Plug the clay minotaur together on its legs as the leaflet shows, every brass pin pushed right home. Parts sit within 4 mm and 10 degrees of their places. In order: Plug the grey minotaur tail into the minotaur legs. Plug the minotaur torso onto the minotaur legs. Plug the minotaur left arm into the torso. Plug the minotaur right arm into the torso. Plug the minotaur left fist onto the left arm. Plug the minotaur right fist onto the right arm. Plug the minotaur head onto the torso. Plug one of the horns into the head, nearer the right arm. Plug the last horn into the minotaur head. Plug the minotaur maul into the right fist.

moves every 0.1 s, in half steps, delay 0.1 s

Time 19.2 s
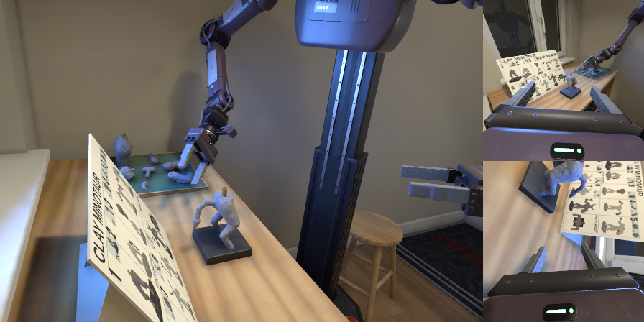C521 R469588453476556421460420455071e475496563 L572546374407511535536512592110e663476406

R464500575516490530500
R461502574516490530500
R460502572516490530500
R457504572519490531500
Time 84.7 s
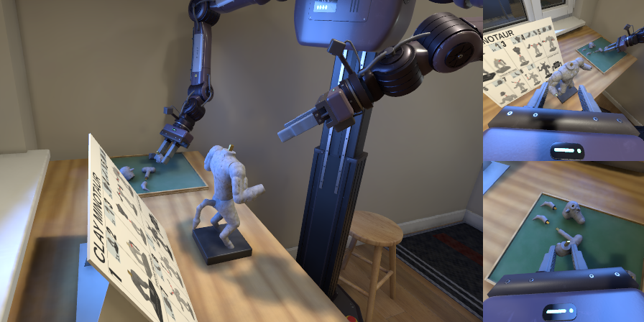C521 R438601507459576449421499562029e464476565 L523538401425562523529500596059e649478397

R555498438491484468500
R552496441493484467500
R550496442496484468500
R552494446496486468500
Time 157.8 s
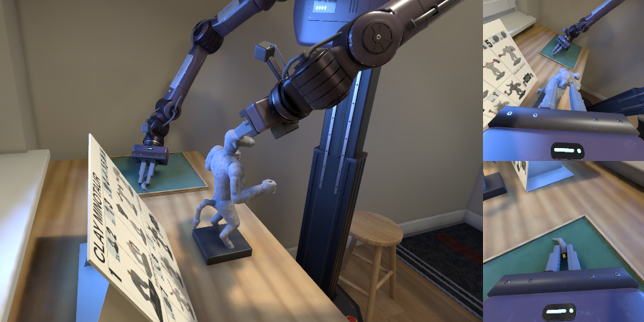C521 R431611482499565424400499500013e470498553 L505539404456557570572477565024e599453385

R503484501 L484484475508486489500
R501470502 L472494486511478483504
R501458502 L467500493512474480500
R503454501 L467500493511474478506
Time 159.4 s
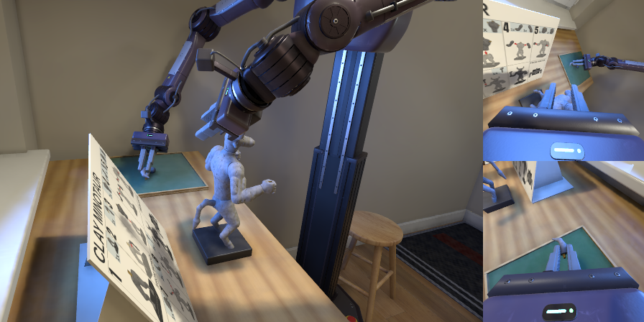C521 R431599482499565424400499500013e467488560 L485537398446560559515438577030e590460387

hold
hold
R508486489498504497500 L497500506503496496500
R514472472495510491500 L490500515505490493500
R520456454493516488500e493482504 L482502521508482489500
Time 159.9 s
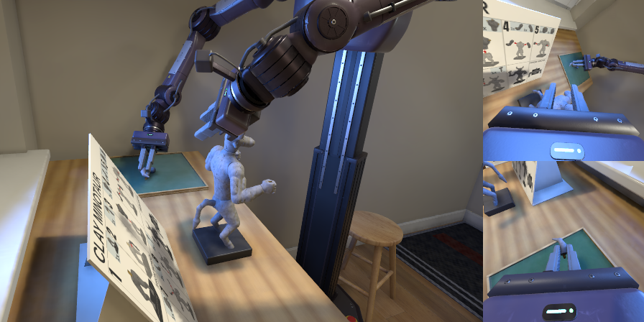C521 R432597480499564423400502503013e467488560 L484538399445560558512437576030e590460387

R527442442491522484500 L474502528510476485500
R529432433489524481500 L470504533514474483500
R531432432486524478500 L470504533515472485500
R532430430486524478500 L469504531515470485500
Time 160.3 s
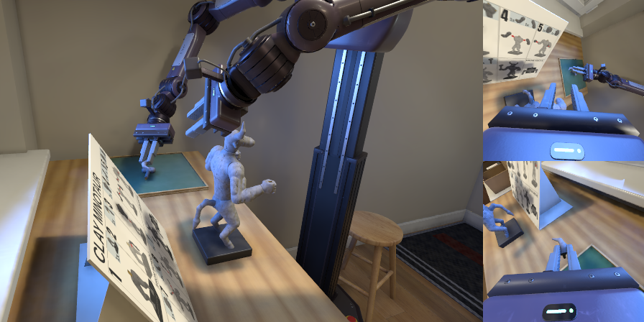C521 R436587468495560420402513517013e466483562 L478539404443562554493431572030e588463388

R534430429486522478500 L468504534515472485500
R532430430486522478500 L470504533515472485500
R530430431486522478500 L470506533515472485500
R530430431486520478500 L467506532515472485500
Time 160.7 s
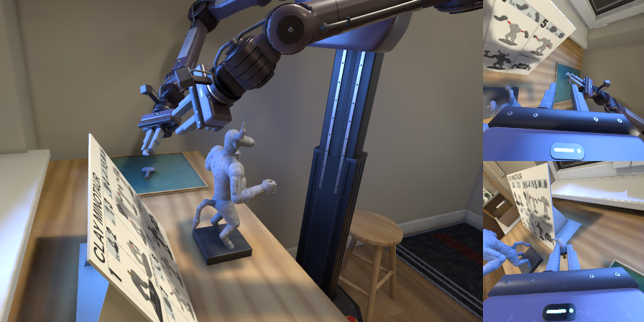C521 R444570450488551415412535533013e465481563 L469540412439563548467425557030e585467390

R529434433487520480500 L467506532516470487500
R528444443488516482500 L469506531516470487500
R523454455490512485500e497510486 L471510530514474488500
R515466469492510490500 L468514529511480491500
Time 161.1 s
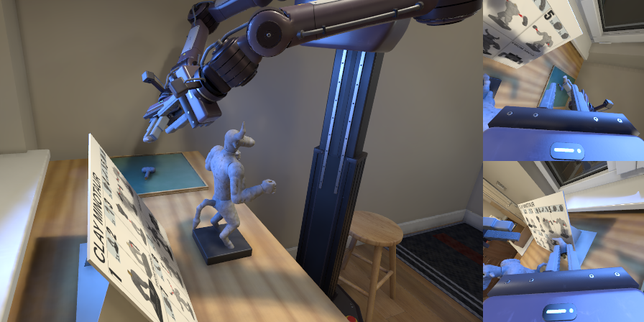C521 R449557437484545412424551540013e466483562 L462542419436565541448424538030e580472394

R510478481496506493500 L468518529509484495500
R508490493498502497500 L475516521
L486512512
L496506505
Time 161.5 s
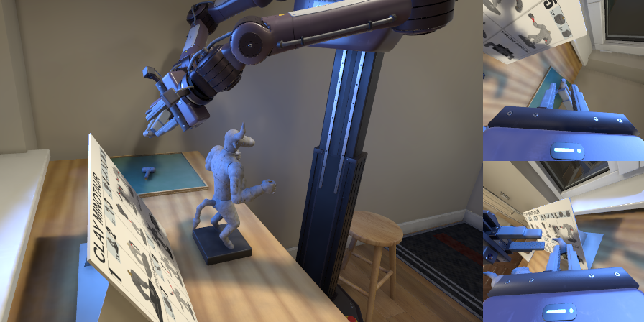C521 R451553433482543412428555542013e465484560 L454546424434565539442424529030e574476399

R504498500
hold
hold
hold
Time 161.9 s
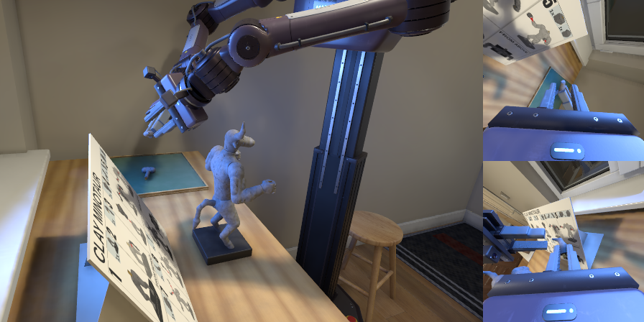C521 R451553433482543412428555541013e465484560 L454547424434565539442424529030e573477400

hold
L497508506
L489516513500498500500
L485520515
L483518511501500502500
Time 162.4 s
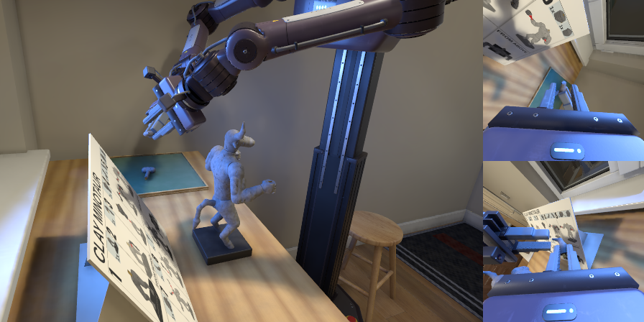C521 R451553433482543412428555541013e465484560 L453549426434565538442424529030e571478402

L487514510
L493508508
L498502505
hold
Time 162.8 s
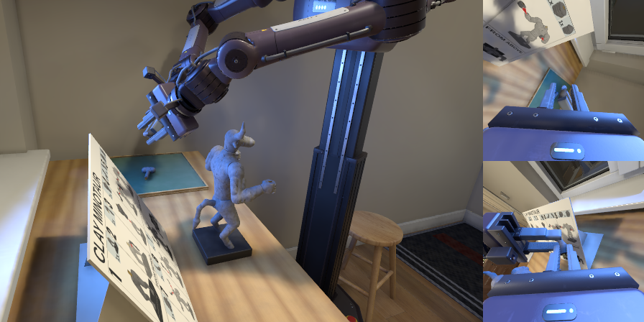C521 R451553433482543412428555541013e465484560 L449553428434564539442423529030e567480406

hold
L504498500500500500470
hold
hold
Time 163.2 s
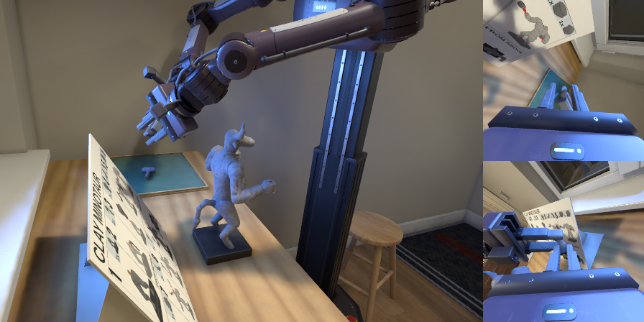C521 R451553433482543412428555541013e465484560 L449553428434564539442424529030e566480407

hold
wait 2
R503498501500500500513
hold
hold
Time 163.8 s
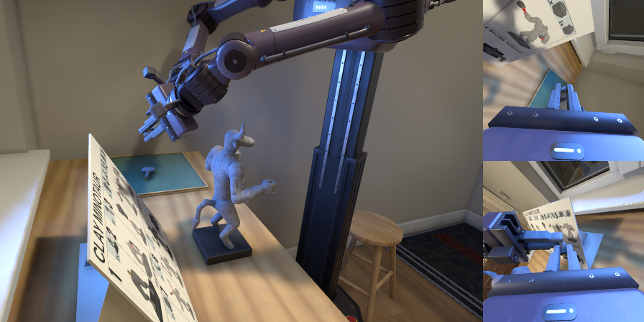C521 R451553433483543412428555541013e465484560 L449553428434564539442424529011e566480407

hold
hold
hold
R504498503
R505492513
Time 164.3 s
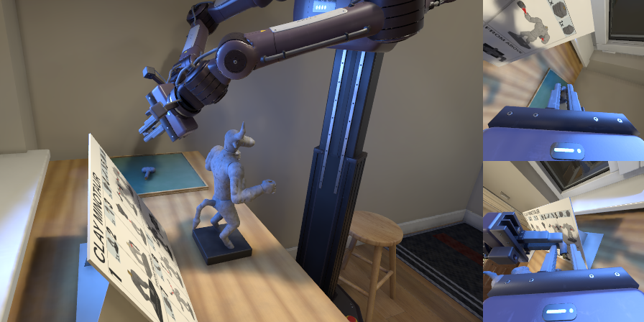C521 R451553433483543412428555541026e465484560 L449553428434564539442424529011e566480407

R508484527
R512478539
R514476545
R511482537
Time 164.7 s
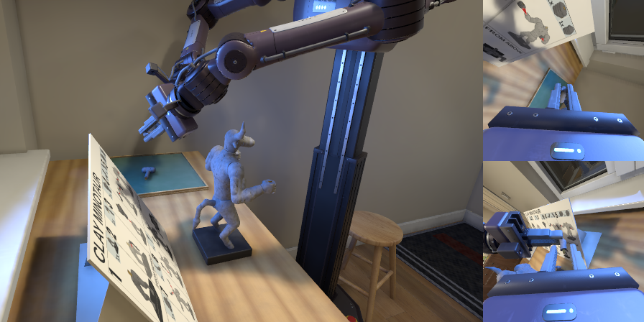C521 R452550438483543412428555541026e465479564 L449553428434564539442424529011e566480407

R508488523
hold
R503496501
R503498501
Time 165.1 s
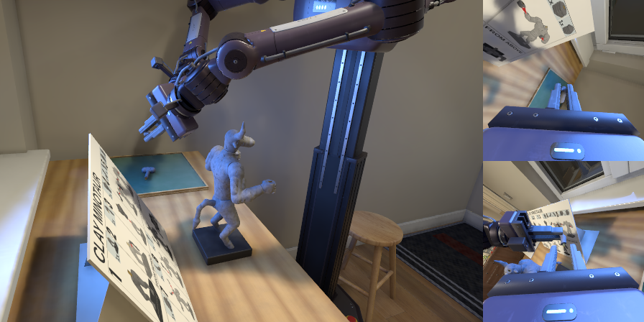C521 R453547444483543412428555541026e464472567 L449553428434564539442424529011e566480407

hold
hold
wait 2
L504496500
hold
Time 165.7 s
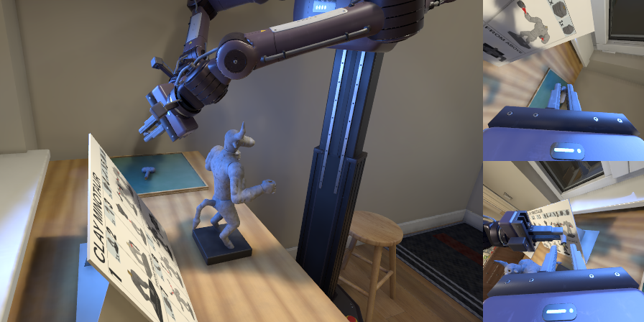C521 R453547444483543412428555541026e464472567 L449553428434564539442424529011e566480407

hold
hold
R497508515503496505519 L508496502496504500500
R491520530508490510540 L515494503490508503500
R483532548511484512540 L521490504483514507500
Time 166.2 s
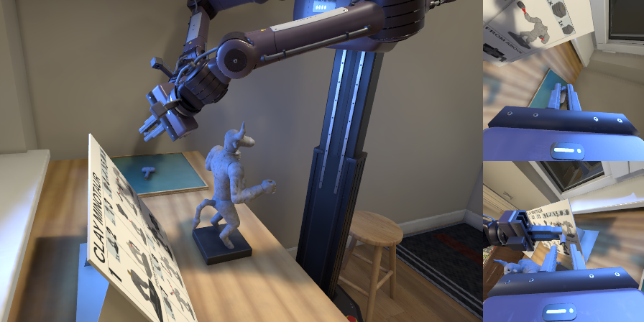C521 R453548444483543412427555541026e464472567 L449553428434565539442424529011e566479406

R478544563516478516540 L525490504477520508500
R475548571517474518540 L527488503477522508500
R474550572515472519535 L529488502475522509500
R475552574515472519500 L527486503475524509500
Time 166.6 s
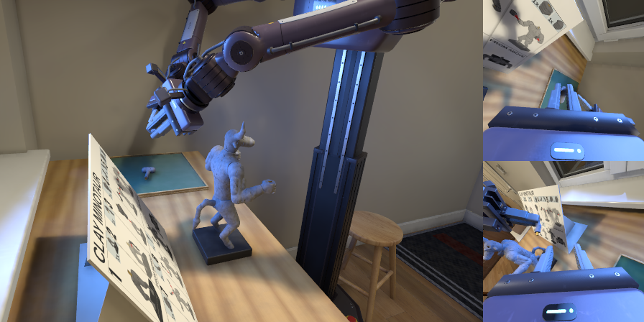C521 R447558458491552415415540533049e464466568 L454551429436567537452427549011e570476402

R475552574514472517500 L528486505474524507500
R475550574514470517500 L527486503474524507500
R475550574514470517500 L528488505477524508500
R475550574513470516500 L530488504477524508500
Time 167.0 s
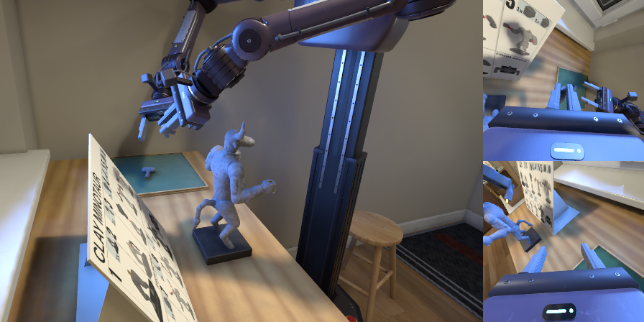C521 R441570474502561420405525516069e464465569 L459548430438570535468437570011e573470398

R475550574511468517500 L529486502477524508500e500464491
R475550574511468517500 L527486503476526506500e497464495
R475550574510468515500 L528488505476526506500e500470496
R473550575508468514500 L528488505477526508500
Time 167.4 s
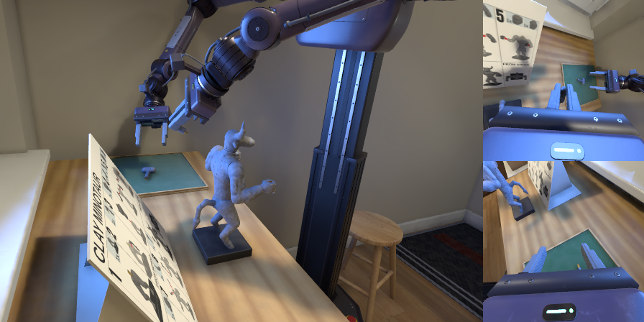C521 R434581491513568428401512494069e464469568 L465546430440573534486450585011e575462395

R475550574508468514500 L527488503477526508500
R477550570509468511500 L527488503476526506500
R478550563506468510500 L530488504478526505500
R482548546505476509500 L530486504478526505500
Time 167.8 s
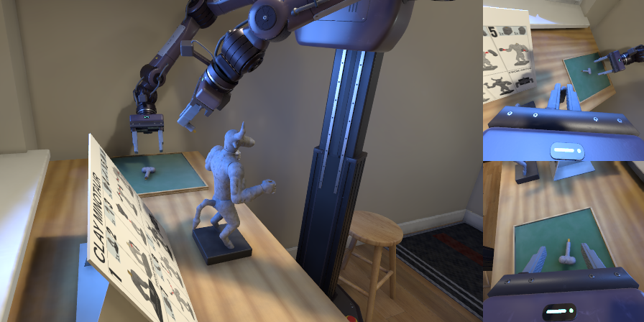C521 R428593508523574437405504470069e463478562 L470543431443576532507466594011e576455393

R489542529504486507500 L527488503478526505500
R500530509502492503500 L527488503479526507500
R509520495 L530486504479528507500
R508508493 L530486504478528505500
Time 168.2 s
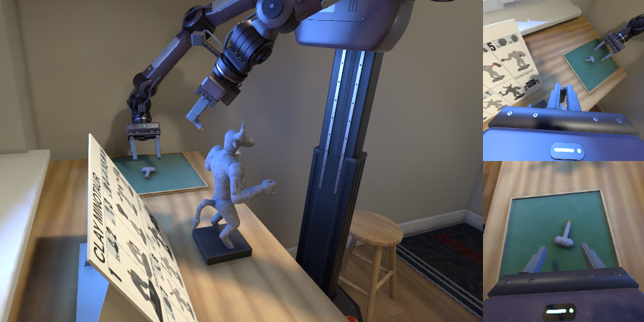C521 R425603514528576441410500457069e463489551 L475541432445578530528483595011e578449393

L528488505478528505500
L527488503478528505500
R504498503 L527488503480528504500
R503498501 L529488502480528504500
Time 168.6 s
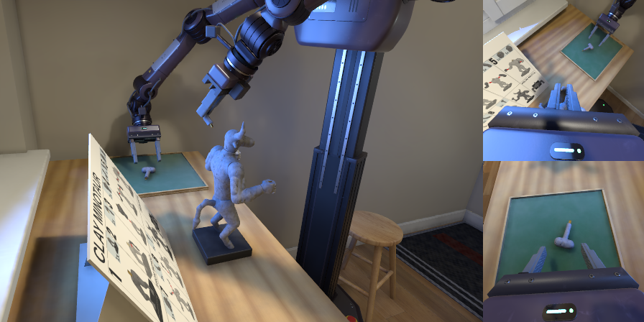C521 R425604513528576442410500457069e464490550 L481538432448581528548501588011e579441393

L530490500480528504500
L530490500482526505500
L530492500484524504500
L532494496486520503500
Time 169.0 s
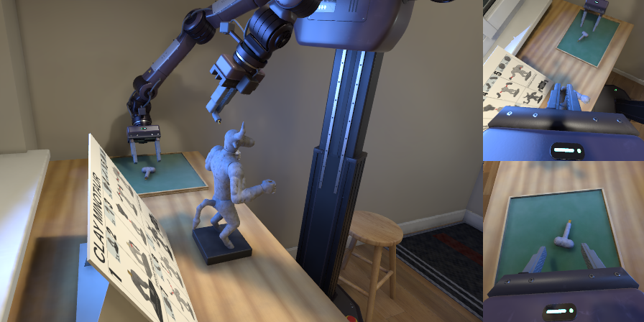C521 R425604513528576442410500457069e464490550 L487536432451583526565516574011e581435393

L532498491489514501500
L524504486e516506491
L515508485e512522489
L507508492
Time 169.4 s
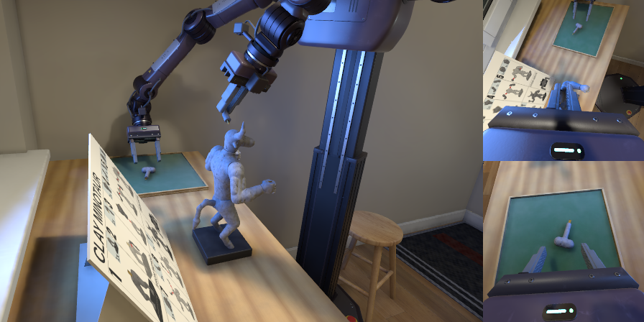C521 R425604513528576442410500457069e463490550 L492536431452584525573522565011e584433392

L503502496
hold
hold
hold
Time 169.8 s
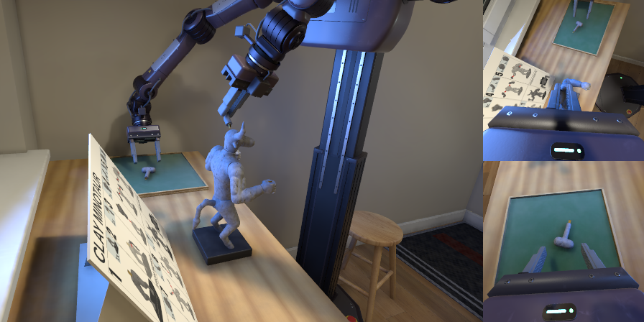C521 R425604513528576442410500457069e463490550 L493537429452584525573522565011e585434391

hold
hold
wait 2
R504496500 L503500501
hold
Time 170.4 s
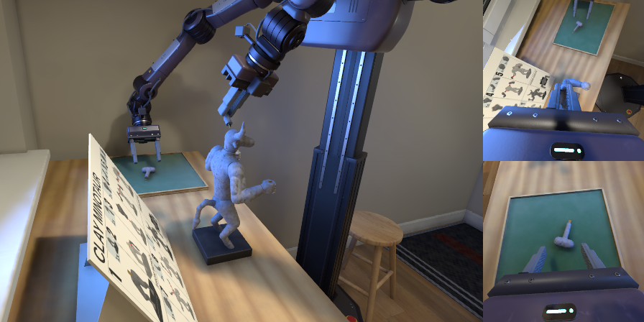C521 R425604513528576442410500457069e463490550 L493537429452584525573522565011e585434391

hold
hold
L504502495499502503500
L506506490497502504500
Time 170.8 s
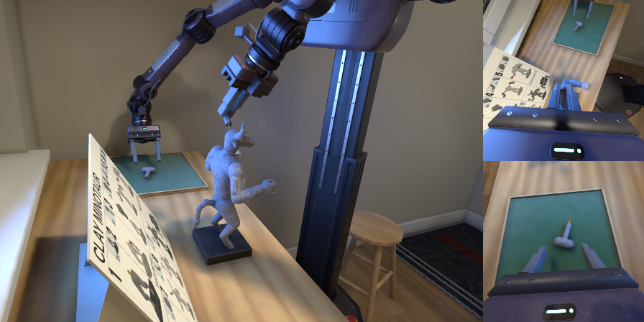C521 R425604513528576442410500457069e463490550 L493537429452584525573522565011e585435391

L508506489
L509506491e505520493
L507506492e507522492
L506504494e504516495
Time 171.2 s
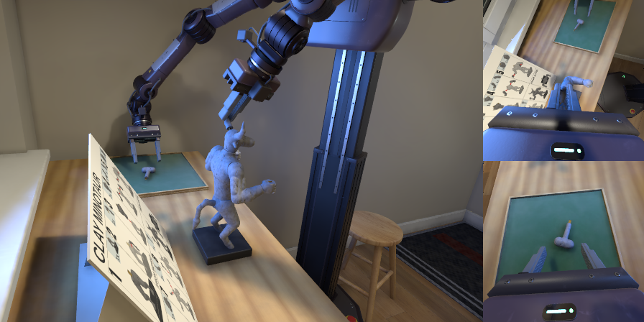C521 R425604513528576442410501457069e463490550 L494539427451584524573524564011e587437390

Le501512497
hold
L503498501
R504498500
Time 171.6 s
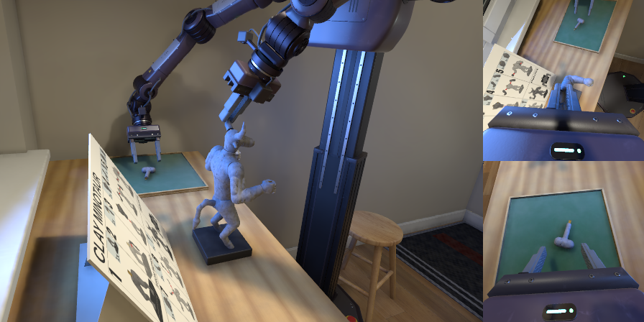C521 R425604513528576442410500457069e463490550 L494540426451584524573524564011e588439389

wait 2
L505500497
L506502494
L504502495500498500500
L503500498
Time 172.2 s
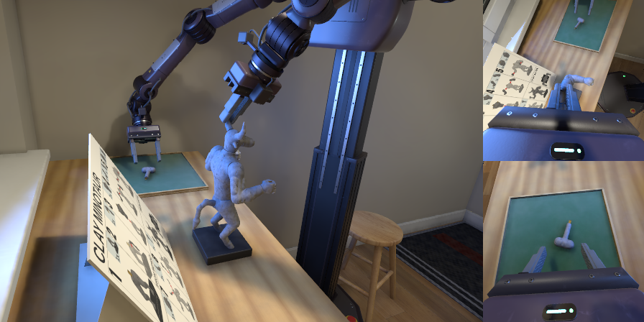C521 R425604513528576442410500457069e463490550 L494540426451584524573524564011e589439389

hold
L504500500
hold
hold
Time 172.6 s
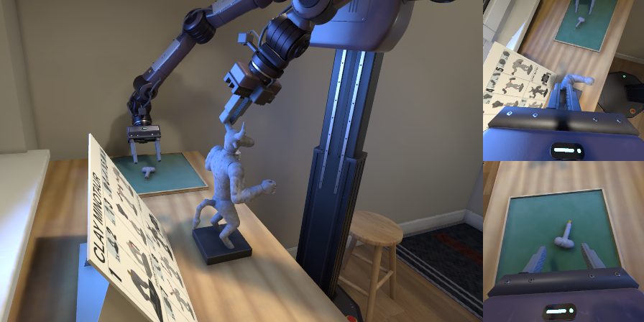C521 R425604513528576442410500457069e463490550 L494540425451584524572524565011e589439389

hold
hold
R509506491501500502500 L503498498498500501513
R513516482
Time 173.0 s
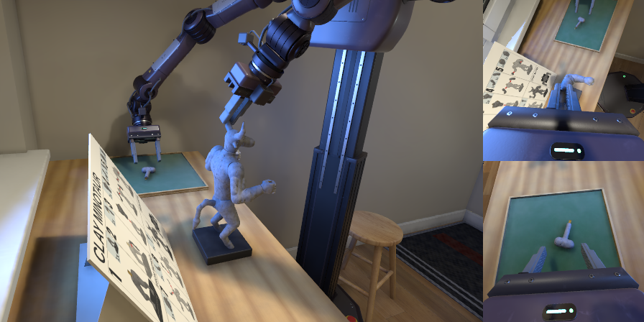C521 R425604513528576442410500457069e463490550 L495540425451584524572524565011e589439389

R515520478
R513520479
R511518483
R508512489
